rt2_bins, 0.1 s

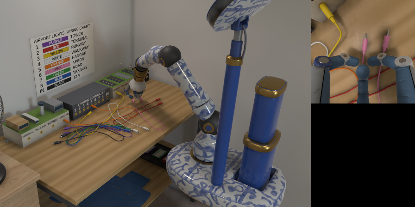R 599 -155 33, 28 -13 -95, -89 -40 -21, 19, tips 0 -17 132, 16 9 133, 15 -9 99. Base. Camera -497 1293 960, 49 -74 -46, -82 -57 4

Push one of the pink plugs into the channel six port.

0 129 128 126 128 128 124 218 128 128 128 128 128 128 128 128 128 128 128 128
